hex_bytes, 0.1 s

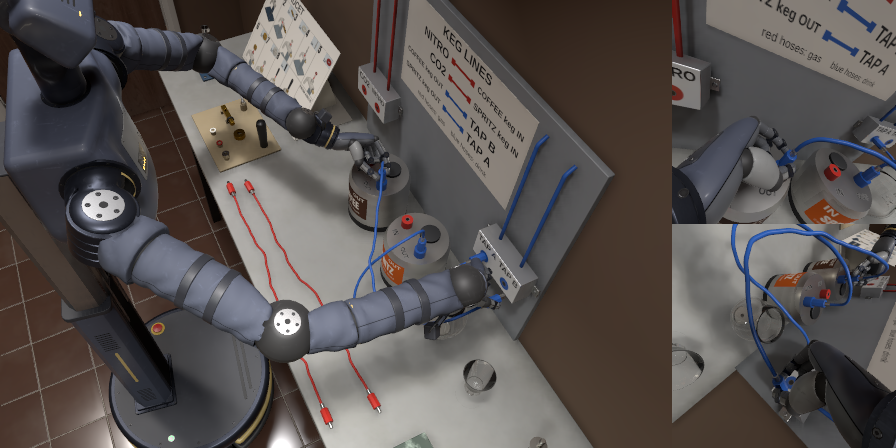R 305 1067 563, 73 69 -3, -37 43 82, 5, tips 15 32 124, 16 60 125, 7 45 63, -10 43 56, -22 42 51. L 104 1099 921, 50 51 -70, -82 2 -58, 5, tips 16 -34 124, 18 -61 125, 7 -45 63, -10 -43 56, -22 -42 51. Base. Camera 2180, 0 82 57, 100 0 0

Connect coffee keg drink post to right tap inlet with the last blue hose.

800800800800800800FFF8008008008008008008008008008008008008008008007D680A81A7F97FD7FCFFF8067D37DA8098327D5800800800800800800800800800800800800
